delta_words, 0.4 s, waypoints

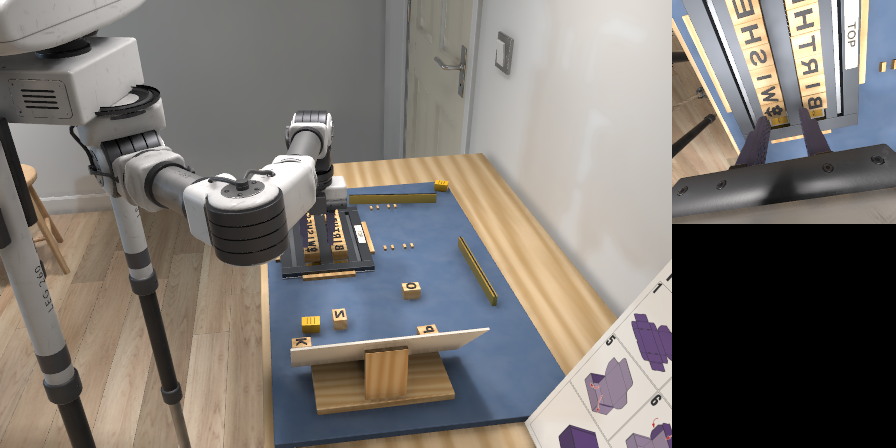R -51 611 996, 0 100 0, 99 0 12, 37. Base. Camera 677, -1 50 86, 100 3 0

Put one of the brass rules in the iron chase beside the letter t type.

R right 96 up 10 near 8 tipaway 0 close 14 B500500500
